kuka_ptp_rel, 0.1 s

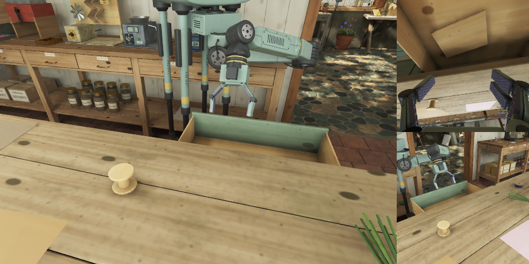R joints -38 94 66 130 -86 -86 -40, 614 -237 80, 36 -34 -87, 79 60 9, 110. Torso joints 589. Camera 1100 -638 414, -72 42 -55, 50 86 0

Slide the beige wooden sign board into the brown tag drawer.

PTP_REL {A1 1.38, A2 1.66, A3 -1.42, A4 -2.25, A5 -2.99, A6 -1.60, A7 0.62}
GRIP(120.0)
